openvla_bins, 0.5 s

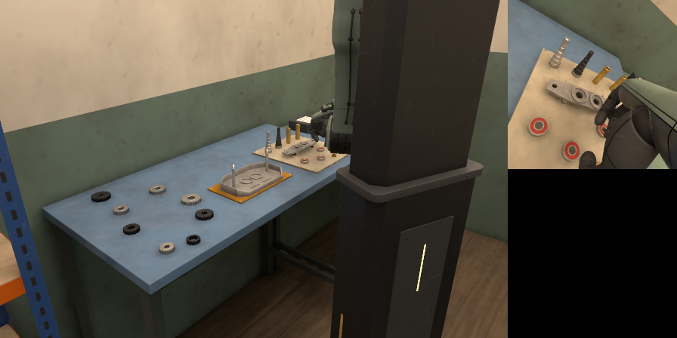R 251 -90 1521, 3 92 40, -44 -35 83, 28, tips 22 24 129, 22 89 131, 8 53 90, -13 48 80. Base. Camera 593, -2 -91 -40

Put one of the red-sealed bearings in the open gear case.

128 145 132 128 128 128 61 128 128 128 128 128 128 128 128 128 128 128 128 128 128 128
